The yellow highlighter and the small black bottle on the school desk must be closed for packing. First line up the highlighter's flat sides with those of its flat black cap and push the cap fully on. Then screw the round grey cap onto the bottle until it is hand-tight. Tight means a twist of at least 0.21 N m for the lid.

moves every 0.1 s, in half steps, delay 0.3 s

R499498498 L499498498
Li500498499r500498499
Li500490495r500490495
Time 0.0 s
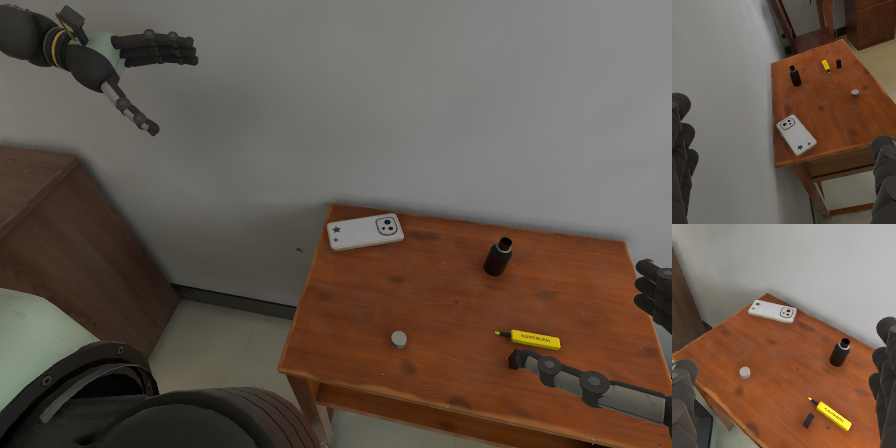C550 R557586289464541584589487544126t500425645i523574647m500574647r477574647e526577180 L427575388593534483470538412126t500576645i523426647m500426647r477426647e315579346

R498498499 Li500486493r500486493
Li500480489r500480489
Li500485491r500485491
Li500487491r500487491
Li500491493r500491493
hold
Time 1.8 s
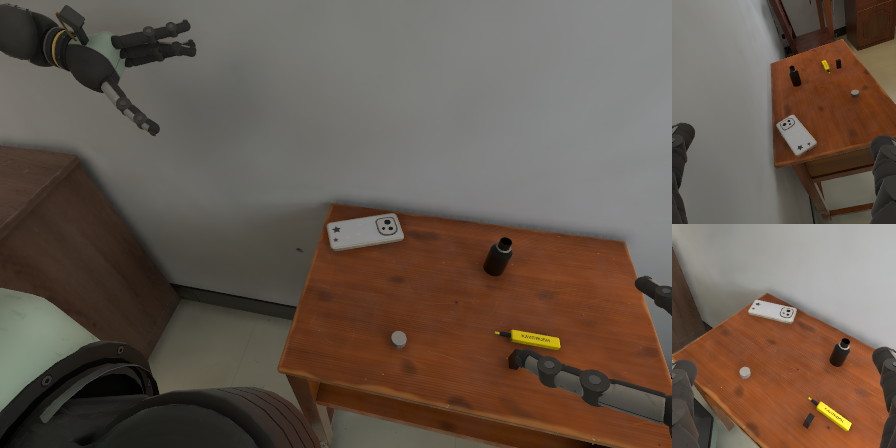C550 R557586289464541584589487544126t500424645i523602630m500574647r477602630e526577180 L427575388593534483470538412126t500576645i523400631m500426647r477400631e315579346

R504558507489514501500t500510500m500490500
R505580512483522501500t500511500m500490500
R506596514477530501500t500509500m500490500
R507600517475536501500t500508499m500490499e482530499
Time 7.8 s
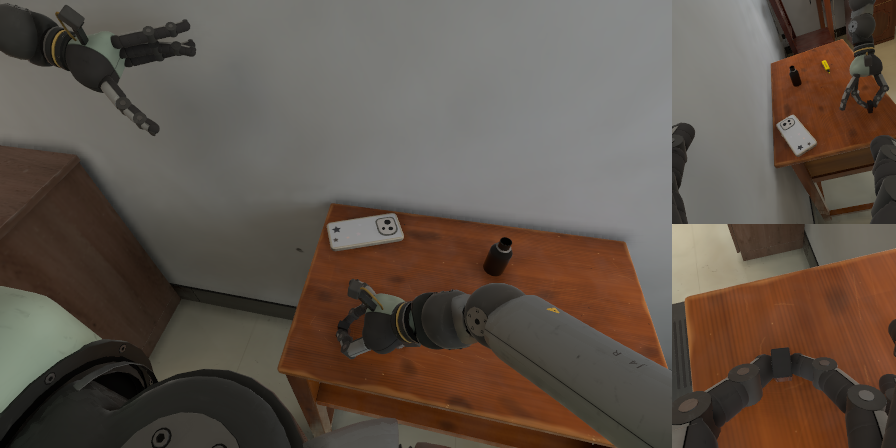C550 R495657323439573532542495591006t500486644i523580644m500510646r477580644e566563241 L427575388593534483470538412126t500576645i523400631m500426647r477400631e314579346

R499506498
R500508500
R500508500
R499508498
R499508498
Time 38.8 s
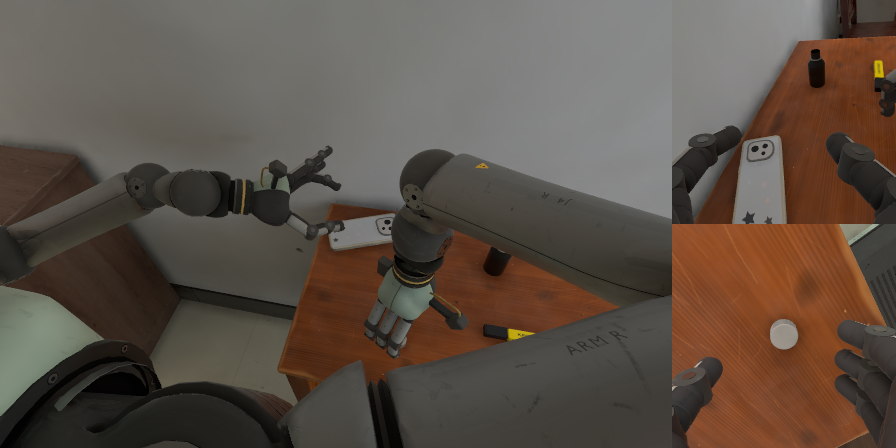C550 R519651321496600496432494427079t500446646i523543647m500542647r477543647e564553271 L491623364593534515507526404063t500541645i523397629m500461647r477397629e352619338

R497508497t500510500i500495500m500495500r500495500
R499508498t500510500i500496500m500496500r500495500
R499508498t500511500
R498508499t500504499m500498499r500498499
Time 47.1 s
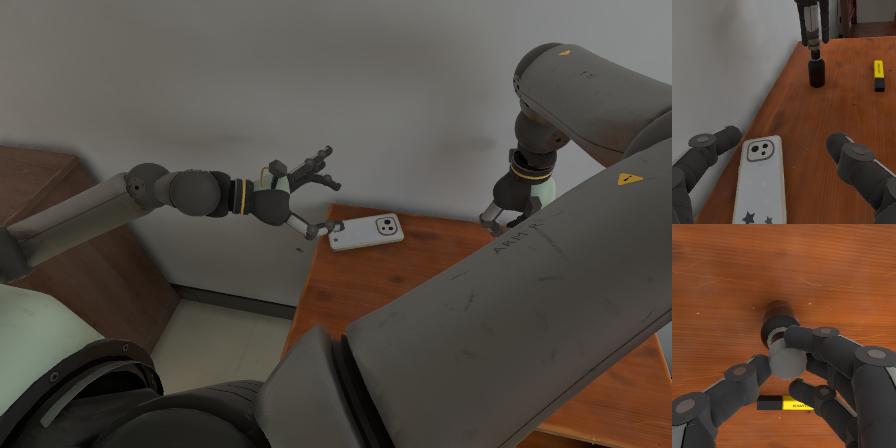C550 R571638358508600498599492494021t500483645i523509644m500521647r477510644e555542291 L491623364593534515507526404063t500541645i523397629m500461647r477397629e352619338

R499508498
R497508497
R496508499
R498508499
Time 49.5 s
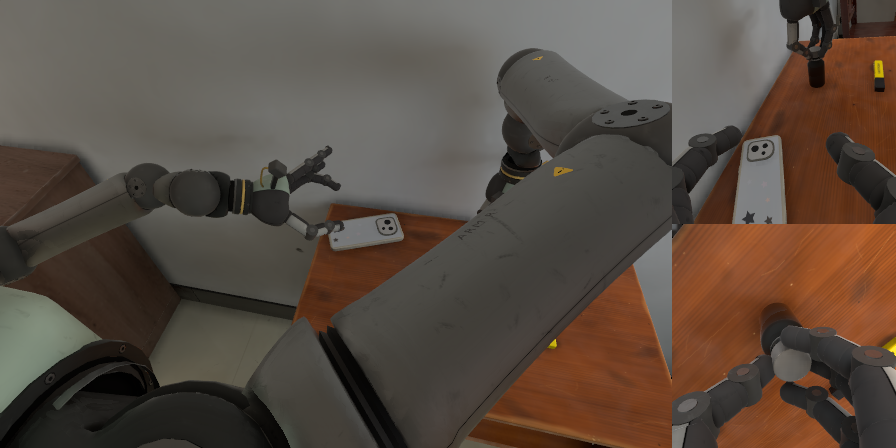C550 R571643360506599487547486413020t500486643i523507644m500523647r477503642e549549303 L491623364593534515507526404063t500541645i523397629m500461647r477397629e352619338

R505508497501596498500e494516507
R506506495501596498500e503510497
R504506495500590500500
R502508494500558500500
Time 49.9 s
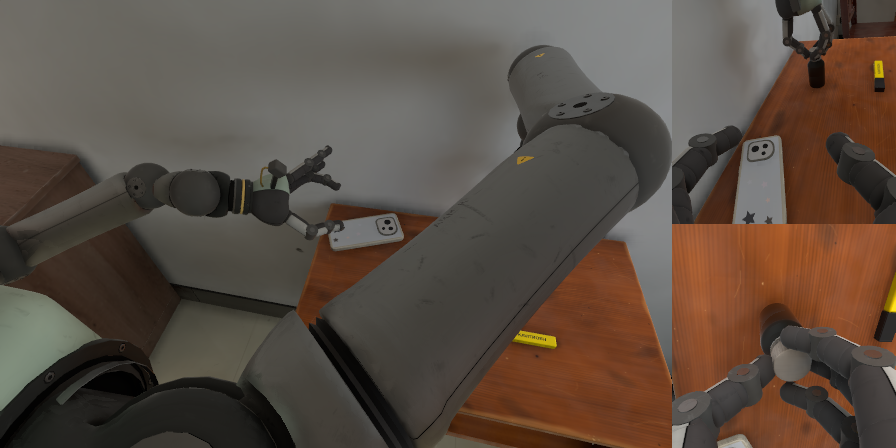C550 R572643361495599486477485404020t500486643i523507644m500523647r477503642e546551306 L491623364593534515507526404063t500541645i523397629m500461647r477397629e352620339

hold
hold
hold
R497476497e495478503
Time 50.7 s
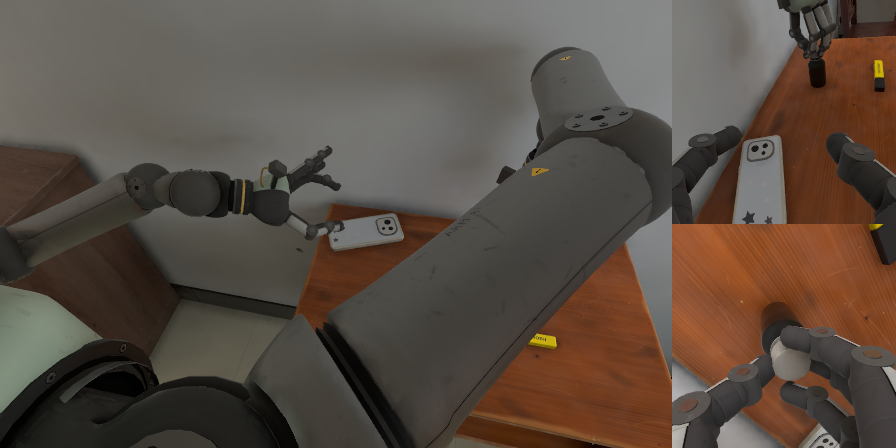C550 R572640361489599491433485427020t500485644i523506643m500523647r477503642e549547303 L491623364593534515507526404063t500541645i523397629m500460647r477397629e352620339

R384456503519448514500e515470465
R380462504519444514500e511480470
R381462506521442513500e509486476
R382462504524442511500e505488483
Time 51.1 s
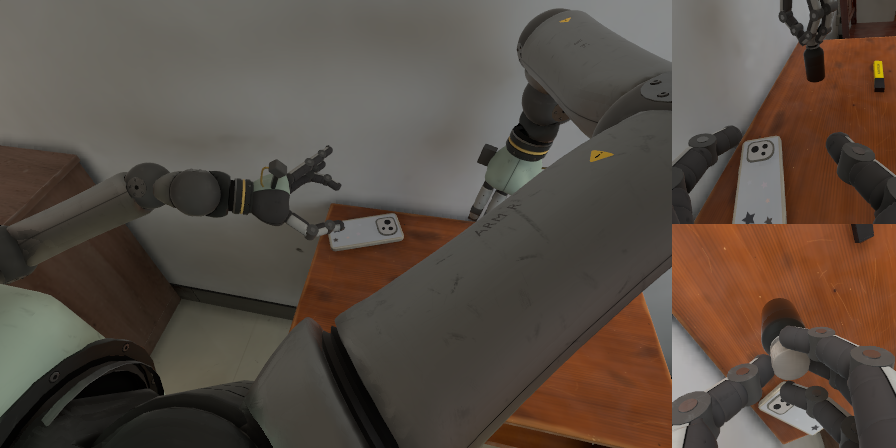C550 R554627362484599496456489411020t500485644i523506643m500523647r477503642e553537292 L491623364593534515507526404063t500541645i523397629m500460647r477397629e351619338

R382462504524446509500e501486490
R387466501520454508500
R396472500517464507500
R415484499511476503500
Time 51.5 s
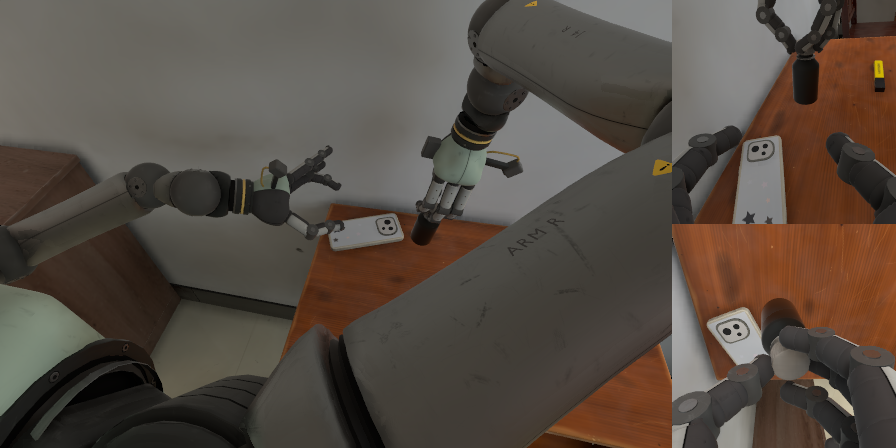C550 R528619364477597504499504400020t500485644i523506643m500523647r477503642e554534287 L491623364593534515507526404063t500541645i523397629m500461647r477397629e352619338

R440492497
R470496497501498502500
R490498497
hold
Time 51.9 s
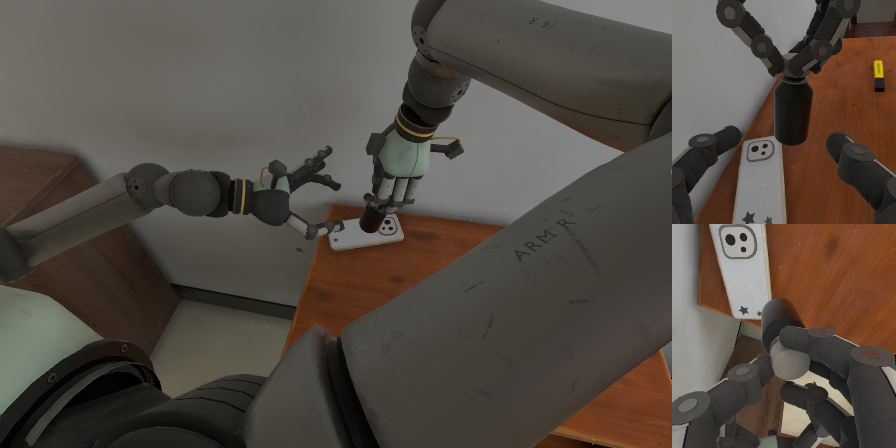C550 R508615364473596508522515403020t500485644i523506643m500523647r477503642e553533289 L491623364593534515507526404063t500541645i523397629m500460647r477397629e352619338

hold
L511508497499500496500t500498500m500502500
L526518495498500491500t500495500m500505500
Rt500518493i500497499m500470488 L535522496499498489500t500493500i500501501m500510499r500501501
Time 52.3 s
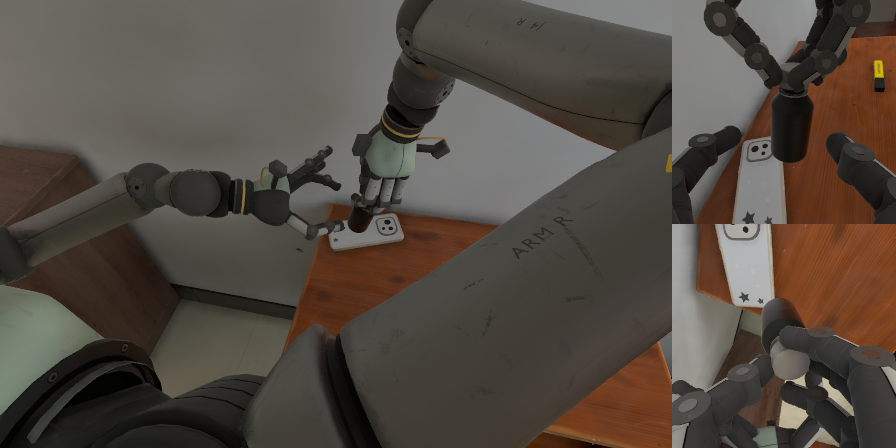C550 R506615364471595509522515404020t500485644i523506643m500523647r477503642e554533289 L491623364593534515507526404063t500541645i523397629m500460647r477397629e352619338

L538520499500498487500t500499500i500500499m500501500r500500499
L535516502t500498500m500502500
L530508505t500495500i500499499m500503500r500499499
L516502503t500495500m500505500
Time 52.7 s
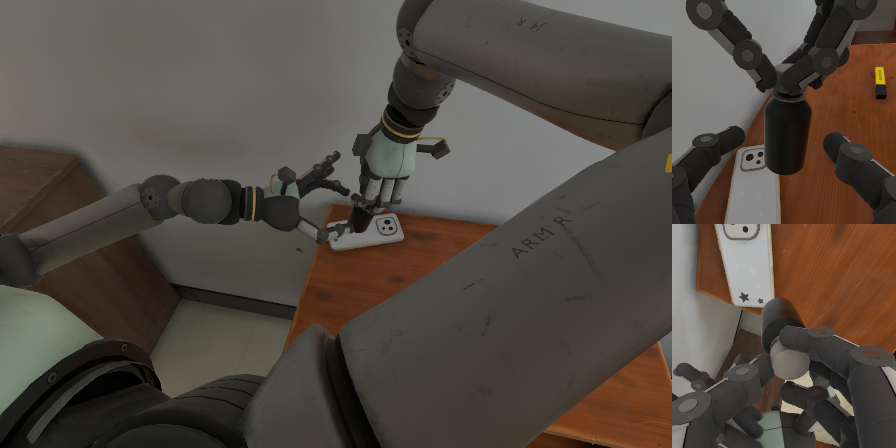C550 R506615364471595508522515404020t500485644i523506643m500522647r477503642e554533289 L497627363595528516509524403052t500537645i523398630m500467646r477398630e357624334

Lt500495500m500505500
Lt500495500m500505500
Lt500495500m500505500
Lt500495500m500505500
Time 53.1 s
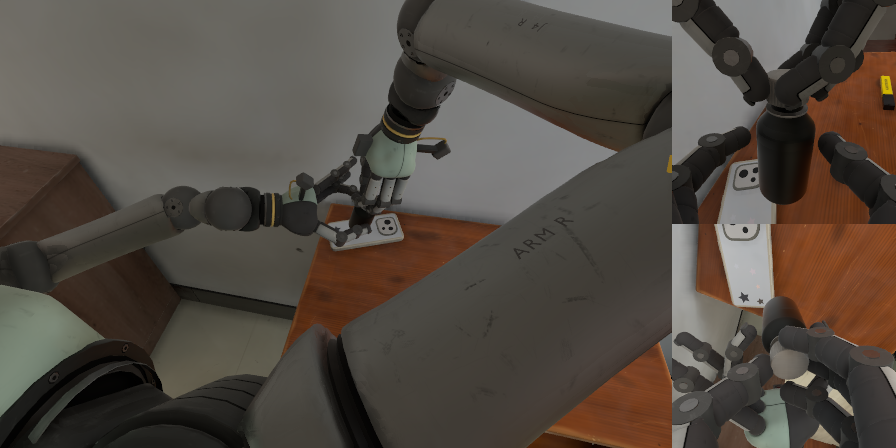C550 R506615364471595508522515404020t500484645i523506643m500522647r477503642e554533289 L503629364595526516509524403046t500533645i523400631m500469647r477400631e361625334

Lt500495500m500505500
Lt500495499i500499499m500507498r500499499
Lt500486496i500501501m500522493r500501501
R496498499498502499500 Lt500477492i500504504m500534485r500504504
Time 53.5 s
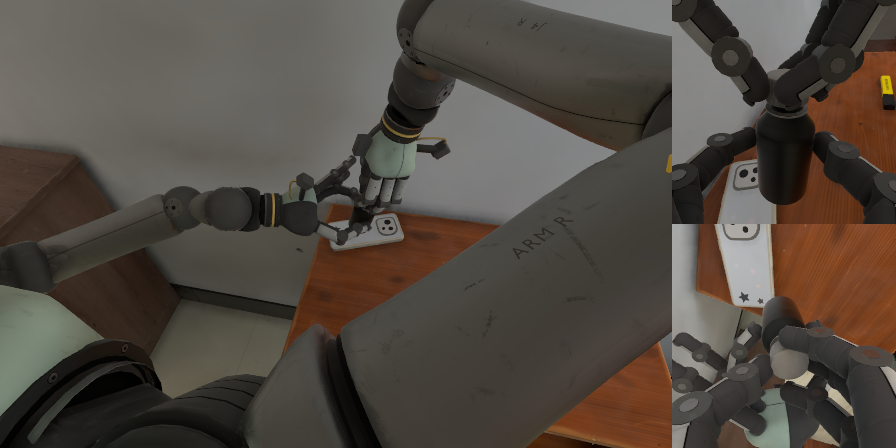C550 R506615364471595509522515404020t500484645i523506643m500522647r477503642e554533289 L503629364595526516509524403038t500529645i523399631m500474647r477399631e361625334

R498498499495518503500 Lt500475490i500507505m500537482r500507505
R500498500492536506500 Lt500473490i500508506m500537482r500508506
R502500499489550509500t500519491i500499499 Lt500474490i500506505m500538482r500506505
R503500497486560512500 Li500507504r500507504
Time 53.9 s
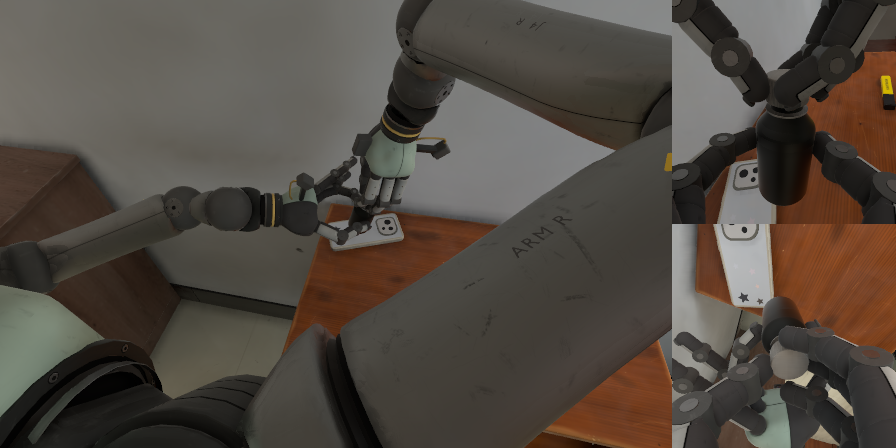C550 R506615364471595508516514402020t500484645i523506643m500522647r477503642e554534289 L503629364595526516509524403034t500527645i523403634m500476646r477403634e361625334

R501500496480578517500 Li500507504r500507504
R501500496475596520500
R501502496473604519500 Li500507504r500507504
R502502494473606521500
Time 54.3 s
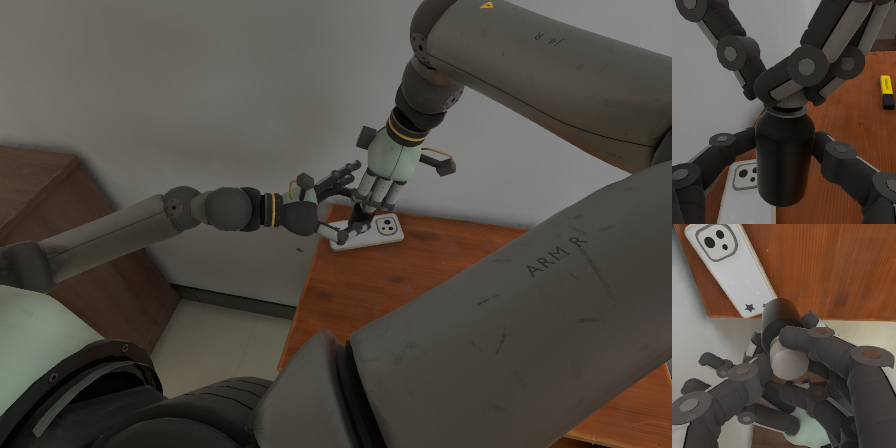C550 R507615364466593513469502405020t500485645i523506643m500522647r477503642e557538285 L503629364595526516509524403034t500527644i523412640m500475646r477412640e361625334

R502500492475606522500e516522469 Li500506503r500506503
R500500492475600520500e512514474
R498500493480578517500e507510483
R497500495486552511500 Li500502501r500502501
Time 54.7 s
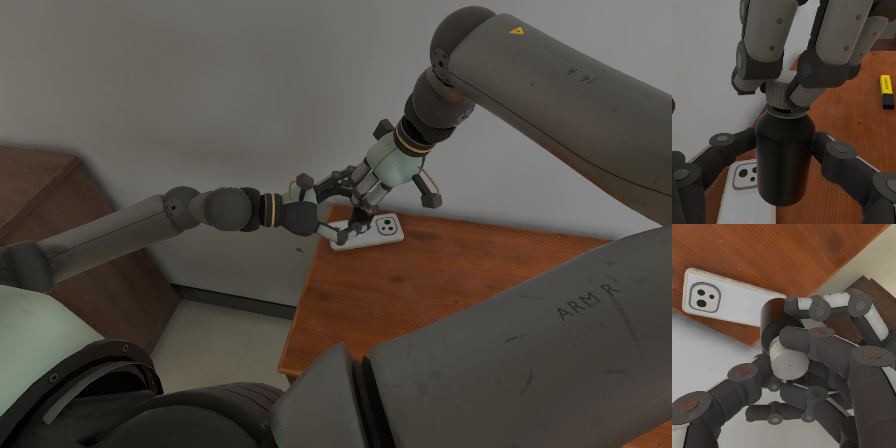C550 R508615364465591523413477457020t500485645i523506643m500522647r477503642e561544278 L503629364595526515509524403034t500527644i523419644m500476646r477419644e361625334

R497500495489542509500
R497500495491540508500
R495500494491538508500
R495498494489538507500
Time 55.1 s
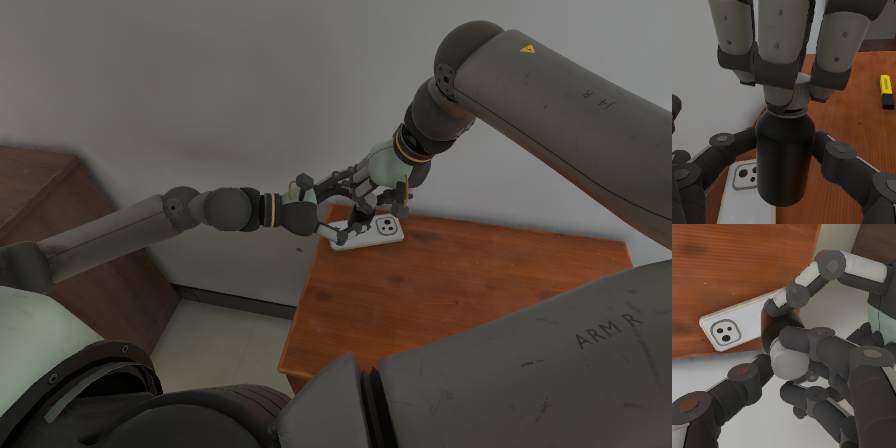C550 R508616363467590528406465504020t500485644i523506643m500522647r477503642e562546275 L502629364595526515509524403034t500527644i523421645m500476646r477421645e361625334

R495498496489538509500
R495500496491540510500t500518492i500499500m500470486
R495500494491538508500
R495498494489538507500
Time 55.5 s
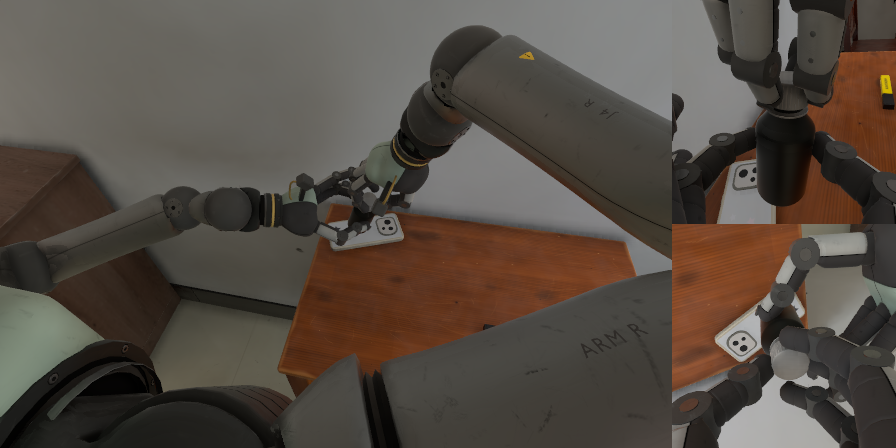C550 R508616363470590531415460534020t500485644i523506643m500523648r477503642e562547274 L502629364595526516509524403034t500527644i523422645m500476646r477422645e361625334

R495498496489538507500e498492506
R495500496491538508500
R495498496491540508500
R495498494491538508500
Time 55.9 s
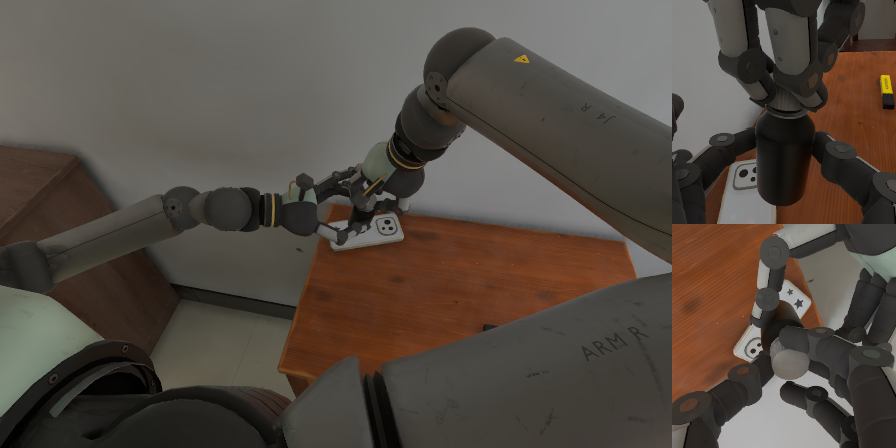C550 R508616362474591533431459560020t500485644i523506643m500523647r477503642e562547274 L502629364595526515509524403034t500527644i523422645m500475646r477422645e361625334

R495498496492528506500
R497500497494520505500
R497500497497516503500
R497498497497514503500i500501501m500468486
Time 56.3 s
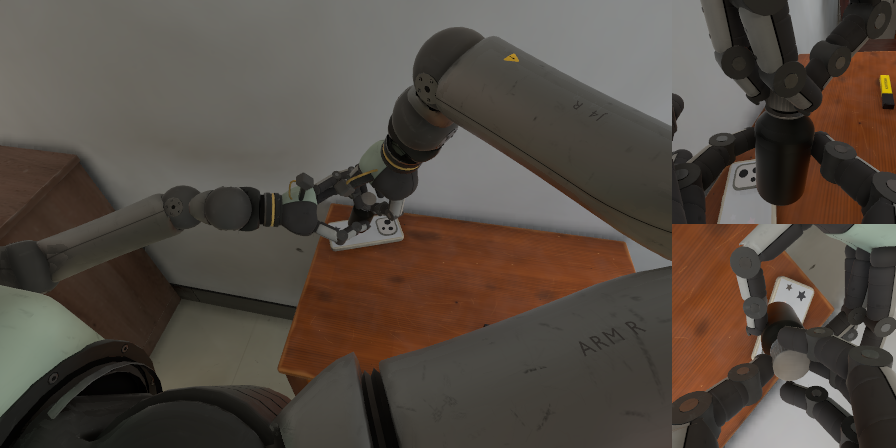C550 R507616362477592533451460577020t500485644i523505643m500523648r477503642e562547275 L503629364595526515509524403034t500526644i523422645m500475647r477422645e361624334

R499498498500498500500 L499498498500500500500t500476491m500539480
hold
R498498499 L498498499
hold
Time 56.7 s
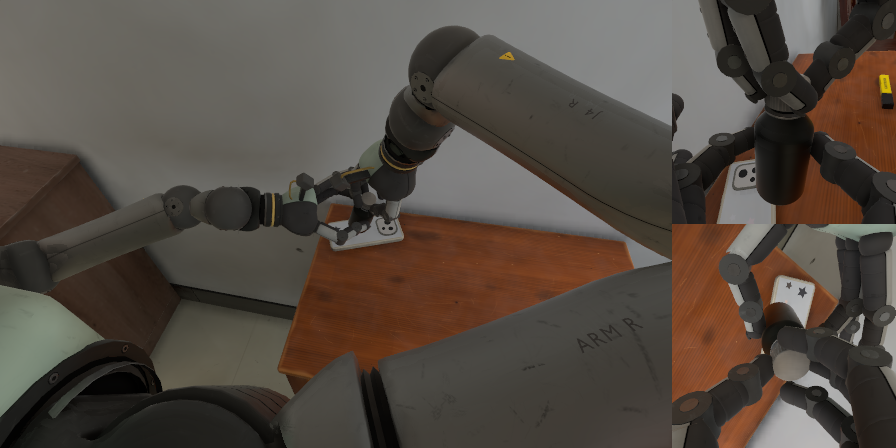C550 R507616362478592533456461581020t500485644i523505644m500523648r477503642e562547276 L503629364595527514508524403034t500526644i523422645m500475647r477422645e361624335

hold
R497498497497518503500
R495498496492534506500
R495498496491540508500
R494498498491542508500
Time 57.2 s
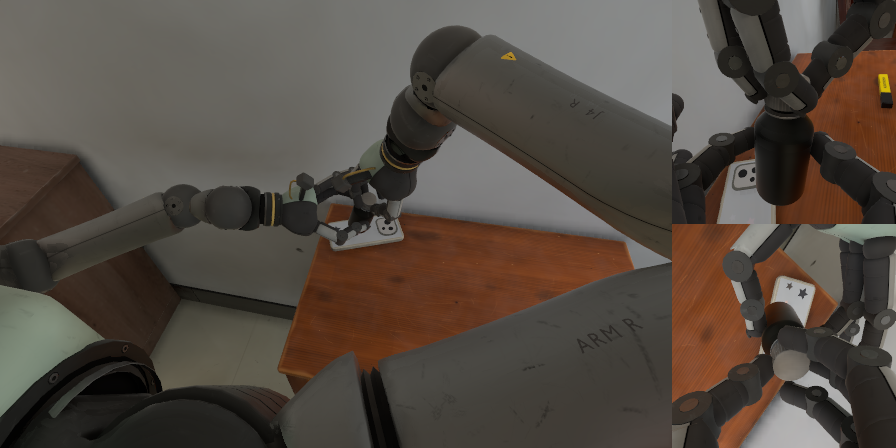C550 R508616362478592533456461581020t500485644i523505644m500523648r477503642e562547276 L503629364595527514508524403034t500526644i523422645m500475647r477422645e361624335

R494498498489542507500
R499498498501496498500 L499498498500500500500
Rt500517493i500504502
L499498498
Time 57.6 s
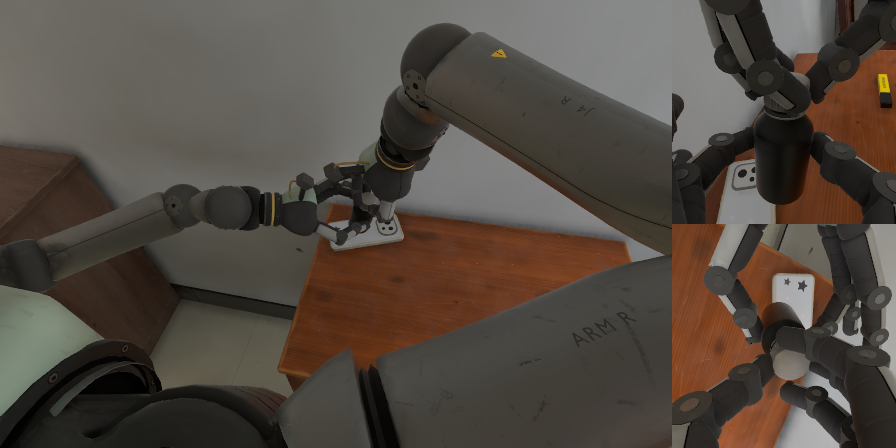C550 R507616362482593533484465592020t500486644i523504643m500523648r477503642e561547279 L502629364595527514508524403033t500526644i523422645m500474647r477422645e361624335

hold
R496498499499502502500
R496498499499504502500
R498498499497516503500
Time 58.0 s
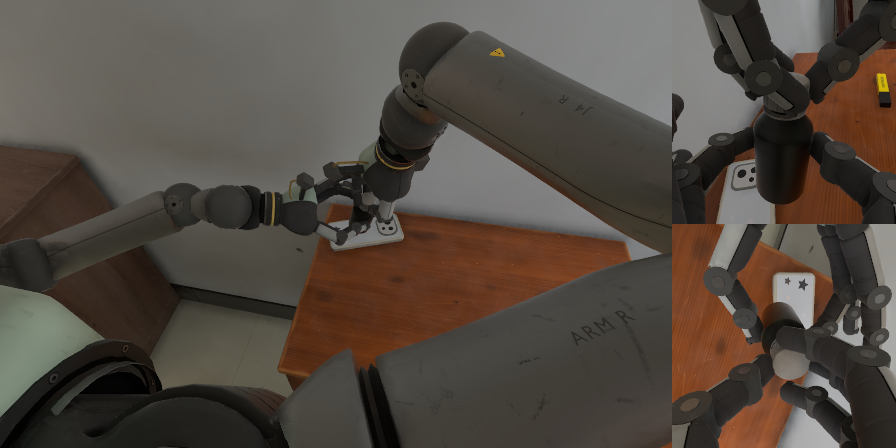C550 R507616362482593533478464591020t500486644i523504643m500523648r477503642e561547278 L503629364595527514507524403033t500526644i523422645m500475647r477422645e361624335

R496498499494530505500
R496498499491538508500
R494496498491540508500
R496496499494534507500 Lt500478493
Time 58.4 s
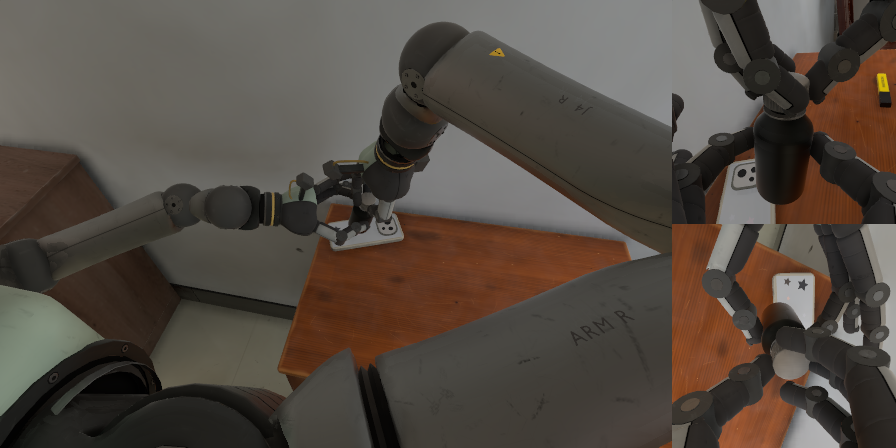C550 R507616362482593532486465593020t500486645i523504643m500523648r477503642e561547278 L502629364595527514507524403033t500526644i523422645m500474647r477422645e361624335

R499498498502488499500 L499498498500500500500
R501498498506476495500
Lm500541479
hold
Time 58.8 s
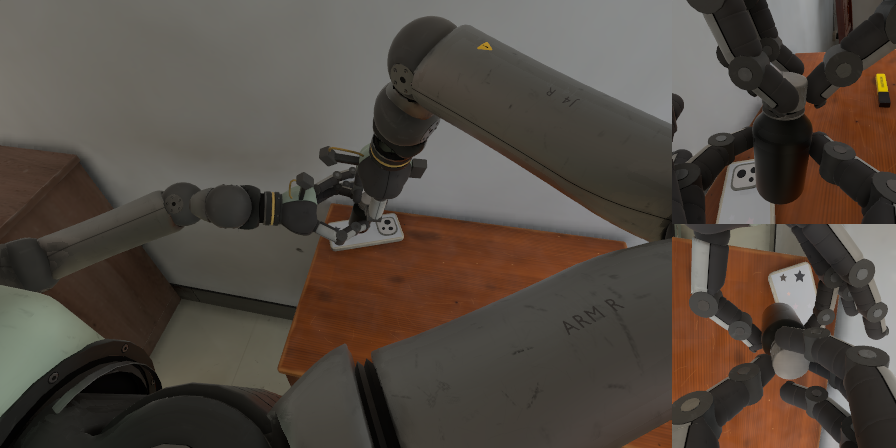C550 R507616362485594531507470595020t500486645i523503643m500523648r477503642e561547280 L502629364595527513506524403033t500525644i523422645m500474647r477422645e361623335

hold
R496498499498508501500
R496498499497514503500
R496498499497516503500
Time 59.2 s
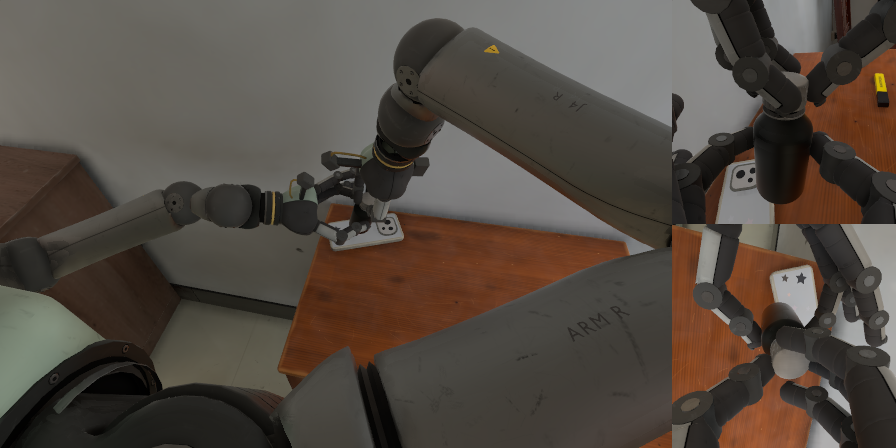C550 R507616362484593532498468595019t500486645i523504643m500523648r477503642e561547279 L503629364595527513506524403034t500526644i523422645m500474647r477422645e361624335

R496498499497518503500
R496498499497518503500
R498498499497516503500
R498498499i500505502
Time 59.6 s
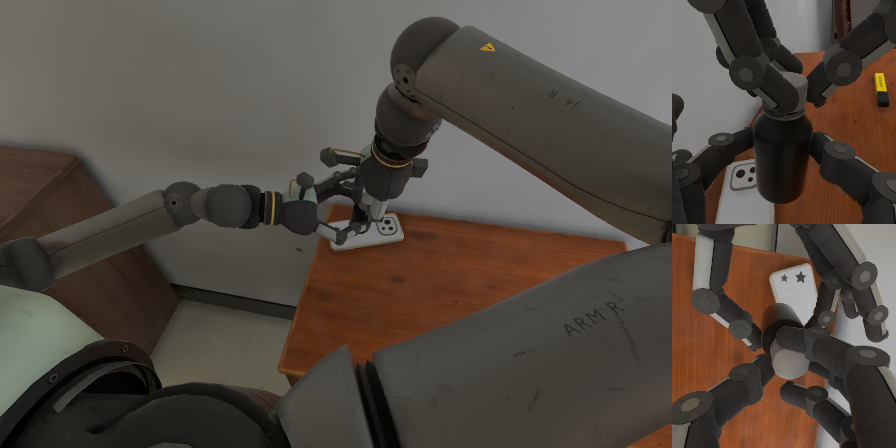C550 R507616362484594531507470595019t500486645i523504643m500523648r477503642e561547280 L503629364595527512506524403034t500525644i523422645m500474647r477422645e361623335

R498498499499508502500 L498498499
R499498498500502500500 L499498498500500500500
hold
hold
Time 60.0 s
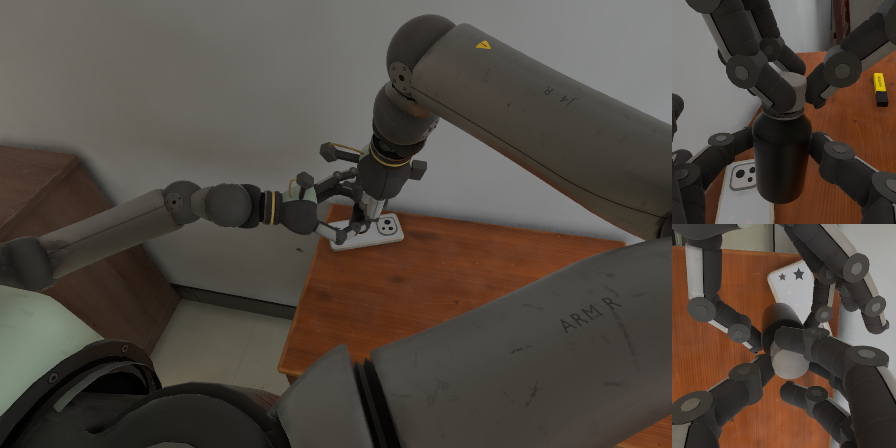C550 R507616362485594530515472595020t500486645i523503643m500523648r477503642e560547281 L503629364595527512505524403034t500525644i523422645m500474648r477422645e361623336

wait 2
Ri500506502 Lt500487496m500527489
Lt500498500m500505499
Lt500501500m500499500
hold
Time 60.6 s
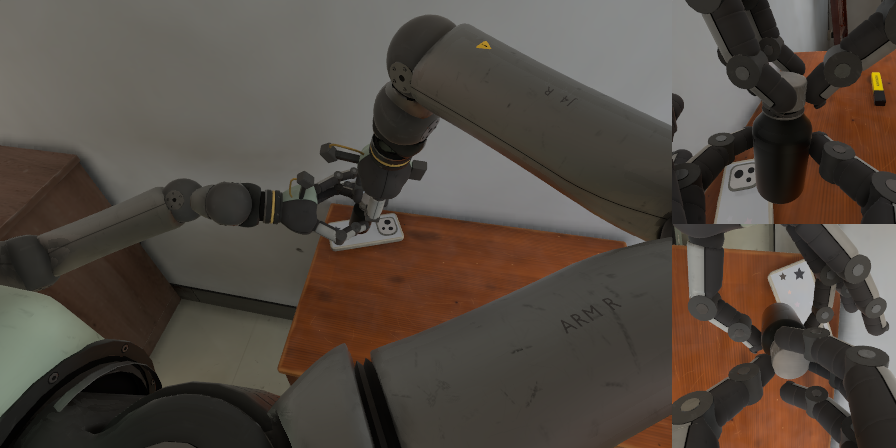C550 R507616361485594530514472595019t500486645i523503643m500523648r477503642e560547281 L503629364595528511504523403034t500525644i523422645m500474648r477422645e361623336

Lt500501500m500501499
Rt500516493i500501501m500469486 Lt500501500m500501499
R496498499500500500500 Lt500504500m500498499
Lt500509500i500489494m500494499r500489494
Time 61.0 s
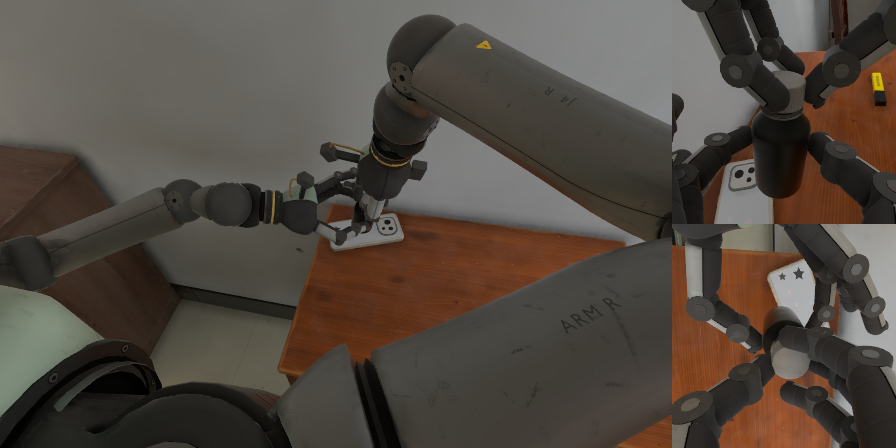C550 R507616362485594531515472595020t500485645i523507644m500523647r477503642e560547281 L503629364595528511505524403038t500527644i523422645m500470648r477422645e361623336

Lt500509501i500485491r500485491
Lt500505501i500481488m500498500r500481488
Li500485490r500485490
Li500490493r500490493
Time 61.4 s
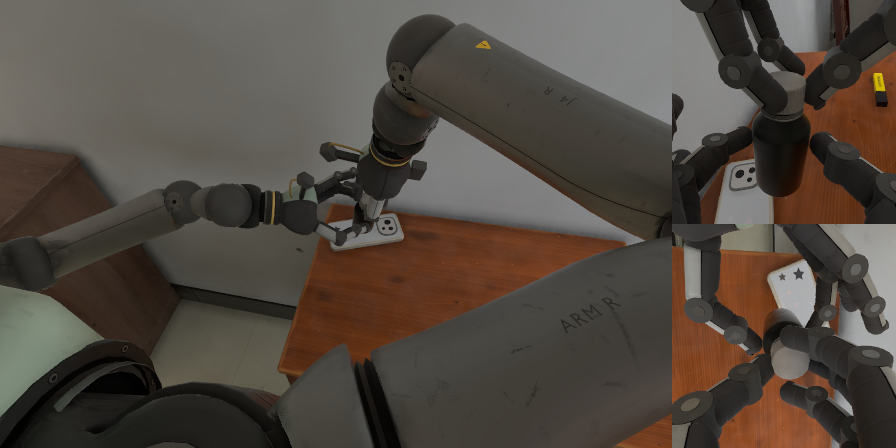C550 R507616362485594530515472595020t500485645i523506644m500523647r477503642e560547281 L503629364595527512505524403046t500531644i523417643m500467647r477417643e361623336

R507500498 L494496498t500503500i500495496m500498499r500495496
R529506500500498500500 L490494499t500507500i500498498m500494499r500498498
R554514502 L486492498i500499499r500499499
R580520499497500495500 L485490495
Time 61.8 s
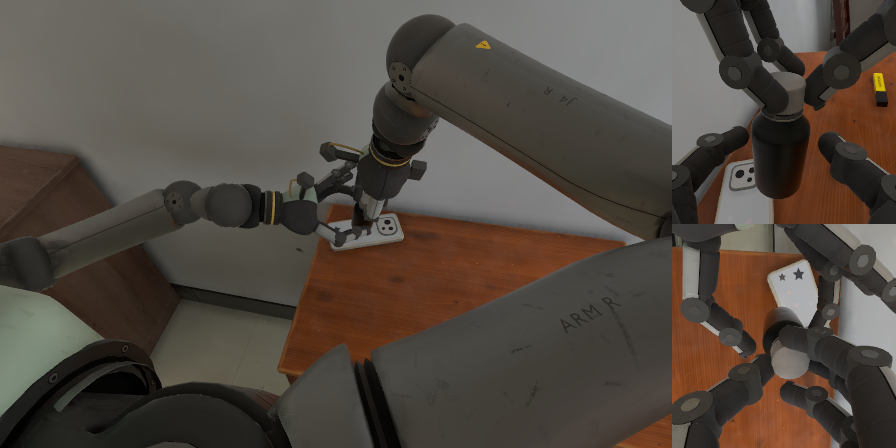C550 R507616362485594530515472595020t500485645i523506644m500523647r477503642e560548280 L503629364595527512505524403051t500535645i523399631m500466647r477399631e361623335

R597524496494500492500 L480490496i500497497m500498500r500497497
R607526492490500491500e505500485 L476488497
R609528491489500488500e500486492 L475486494
R609526491489500486500e498482499 L475486494
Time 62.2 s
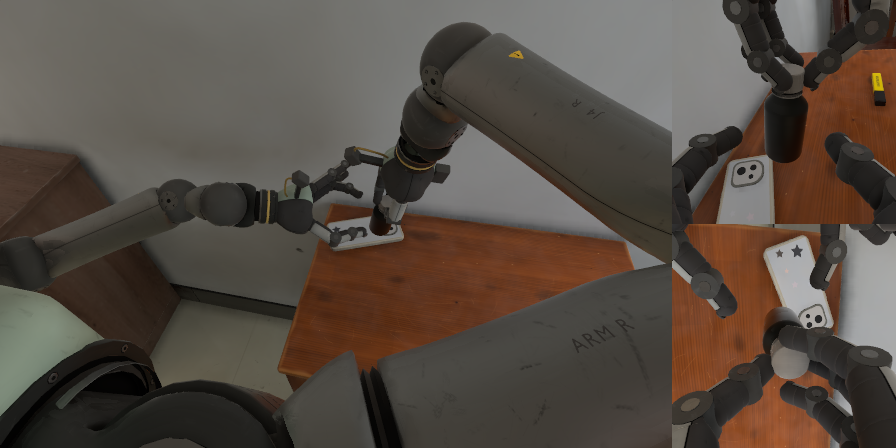C550 R521620362487595529514473595019t500485645i523506644m500522647r477503642e563550275 L500627363595527512505524403062t500541645i523400631m500461646r477400631e358623335

R612526490489500488500e496484507 L478488496
R611526492489500488500 L482488497
R605530492489500488500 L485492495
R595536491491500489500 L486492498
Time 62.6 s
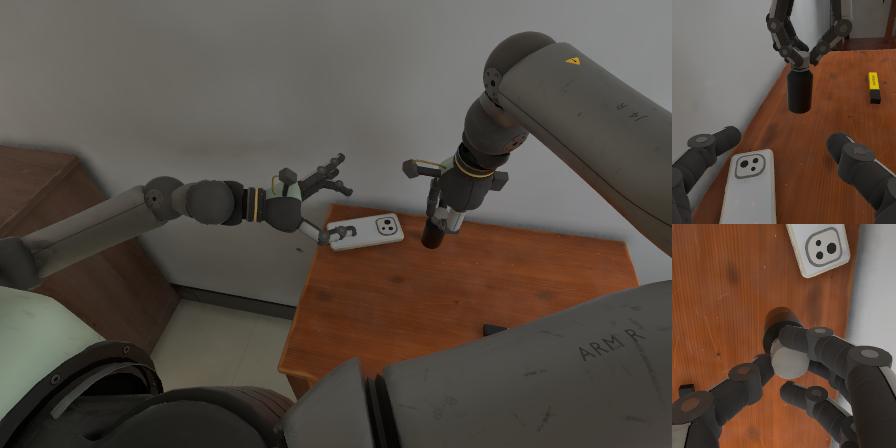C550 R546627360494598521512480597019t500485645i523506644m500522647r477503642e563547273 L495625363595527512505524403063t500541645i523399631m500460646r477399631e354623335

R576540491494500492500 L489494497
R539542495497500495500
R509536497
R499518498 L498498499
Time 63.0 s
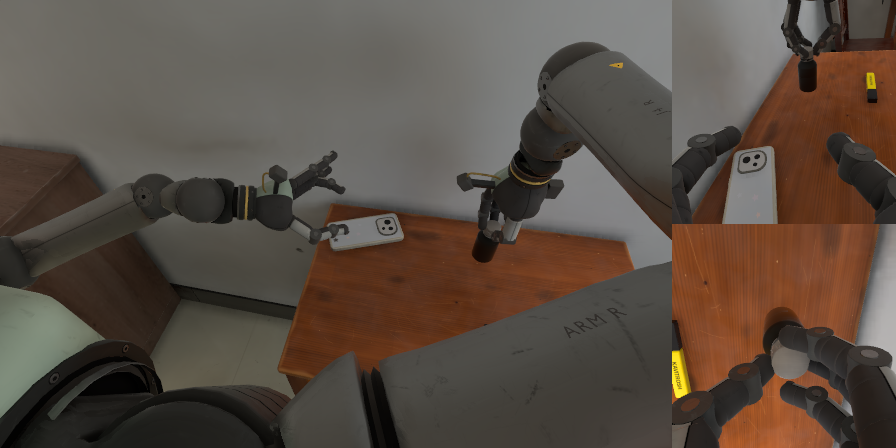C550 R569635357501599513510487599019t500485645i523506644m500522647r477503642e562549277 L492624362595527512506524403063t500541645i523399631m500460646r477399631e351622335

R499502498501502498500
hold
R496496499
R496498499499500502500
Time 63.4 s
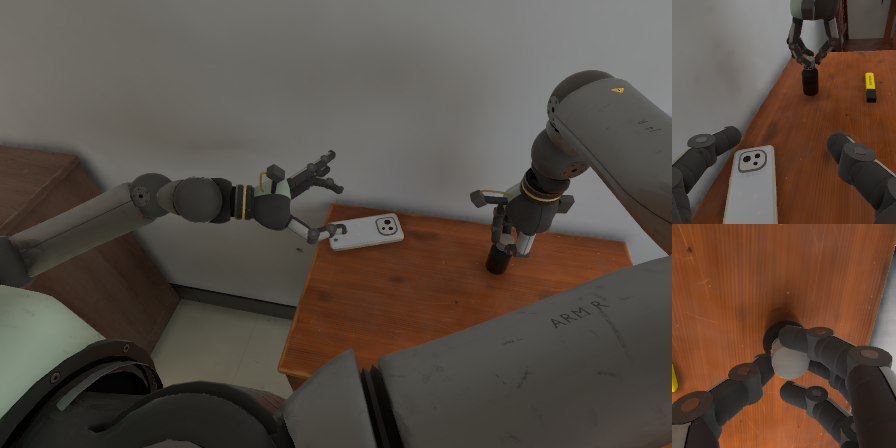C550 R573641357503599512510488599019t500485645i523506644m500522647r477503642e562551277 L492623362595527512505524403063t500541645i523399631m500460646r477399631e351622335

R498502499495500509500
R499504502495500511500
R498506501
R497506497499500502500
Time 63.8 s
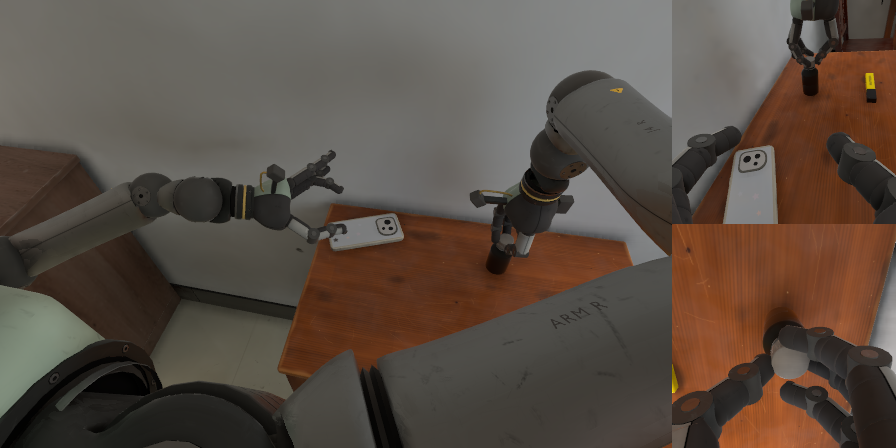C550 R572641357502599511511489599019t500485645i523506644m500522647r477503642e562551279 L492623362595527512505524403063t500541645i523399631m500460646r477399631e351622335

R497506497
R499496498
hold
hold
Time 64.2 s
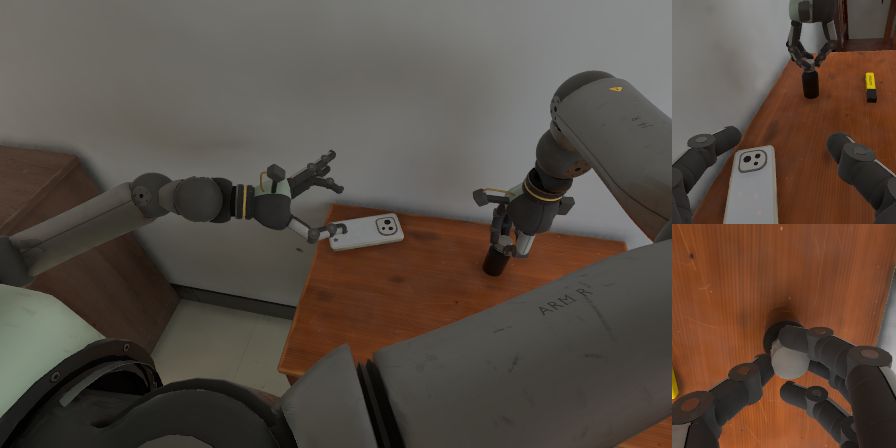C550 R572643357497600509511491599020t500485645i523506644m500523647r477503642e561552280 L492623362595527512505524403063t500541645i523399631m500460646r477399631e351622335

hold
hold
hold
Rt500513494m500479492
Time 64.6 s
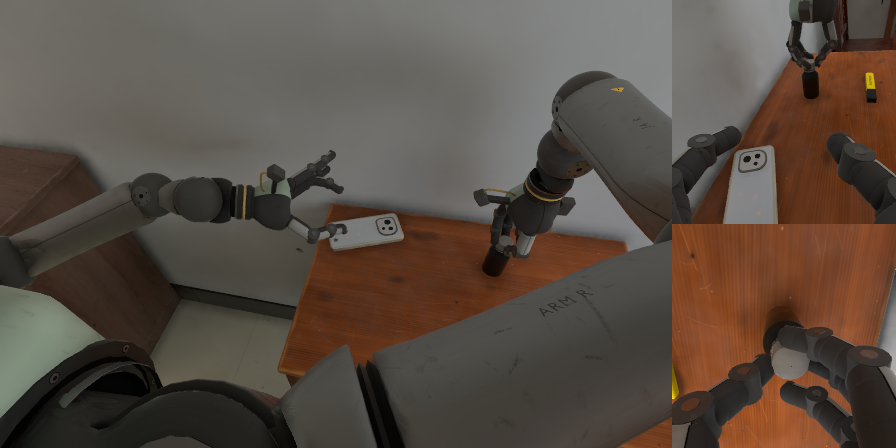C550 R573643357497600509511491599020t500485645i523505644m500522647r477503642e561552280 L492624362595527512505524403063t500541645i523399631m500460646r477399631e351622335

Rt500505498i500501500m500490497
Rt500499500m500500501
Rm500501500r500501500
Rt500499500i500502500r500502500
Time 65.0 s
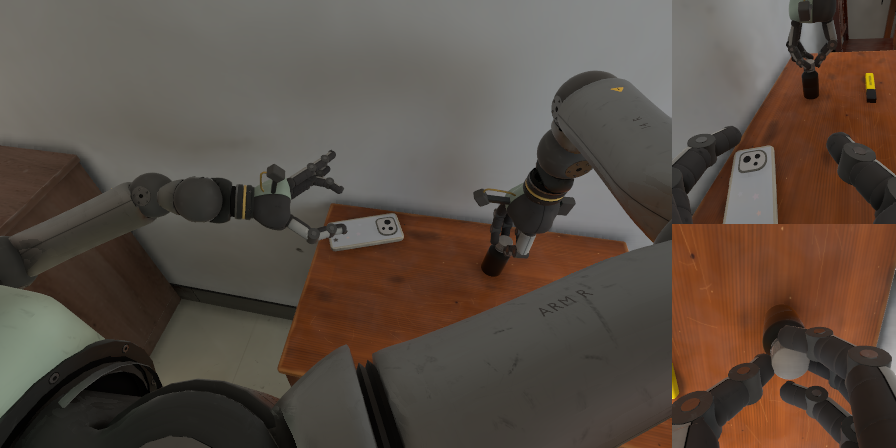C550 R573643357497600509511491599020t500485645i523505644m500523647r477503642e561552280 L492623362595527512505524403063t500541645i523399631m500460646r477399631e351622335

Rm500500499
Rt500497499i500504500m500501499r500503500
Rt500493500i500512502m500505499r500510502
Rt500489500i500517503m500508499r500517504
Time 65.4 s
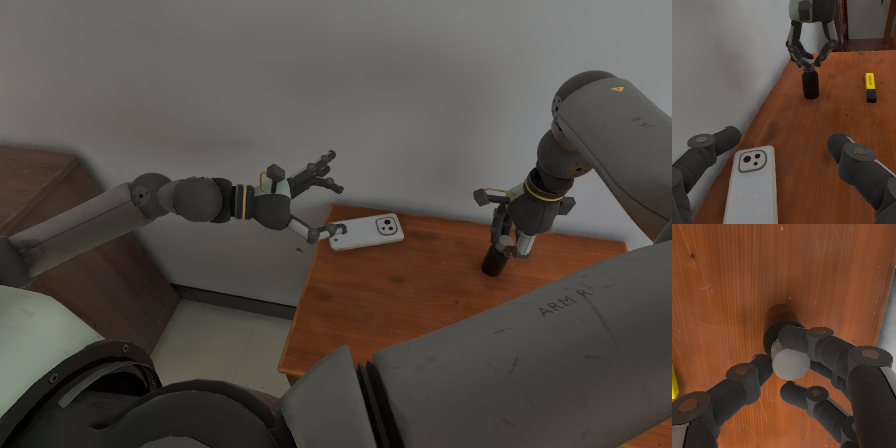C550 R573643357497600509511491599024t500483645i523506644m500525648r477504642e561552280 L492623362595527512505524403063t500541645i523399631m500460646r477399631e351622335

Ri500518502r500517504
Rt500494500i500511501m500503500r500513503
Rm500499500
R496496499t500498500r500505501
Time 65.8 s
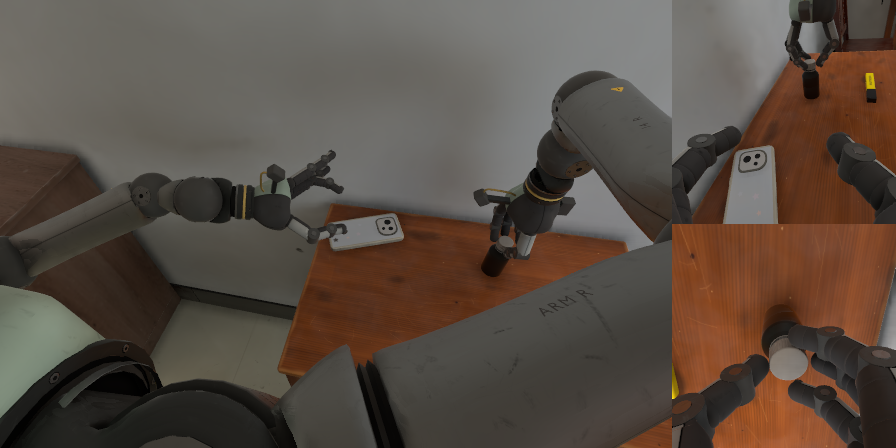C550 R573643357497600509511491599037t500476645i523518646m500531647r477515644e561552280 L492623362595527512505524403063t500541645i523399631m500460646r477399631e351622335

R496480499t500495500i500505500m500502500r500507500
R497458497t500492500i500508500m500506500r500509500
R491436489509500492500t500490500i500511500m500510500r500511500
R482424478520500483500t500489500i500510500m500510500r500511500
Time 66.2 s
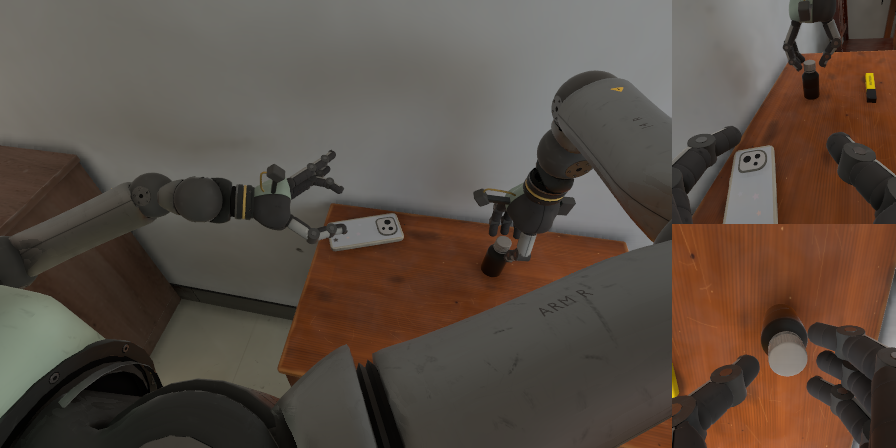C550 R572642357497600509511491599042t500472645i523526646m500532647r477525647e561551280 L492623362595527512505524403063t500541645i523399631m500460646r477399631e351622335

R471432464528500475500m500506500
R462450453534498471500m500502500
R463464457528498475500m500499500
R468474467519500485500m500498500
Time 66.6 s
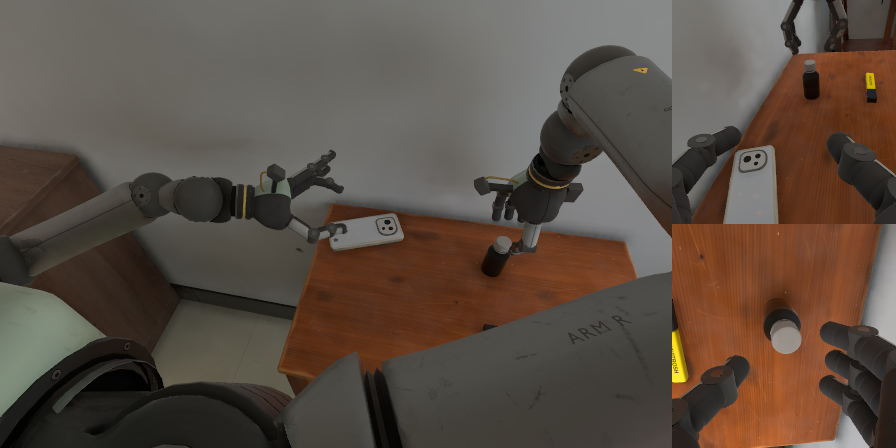C550 R570629355506598519510480598061t500462645i523537646m500541647r477537647e565550265 L492623362595527512505524403063t500541645i523399631m500460646r477399631e351622335

R480486484511500493500
hold
R496498499
hold
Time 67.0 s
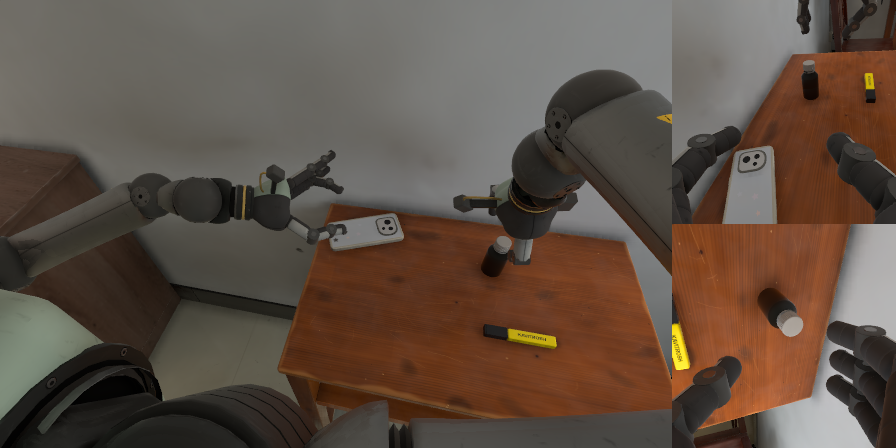C550 R563621347521591537505461592065t500459645i523539646m500541647r477540647e566554250 L492623362595527512505524403063t500541645i523399631m500460646r477399631e351622335

hold
hold
hold
hold
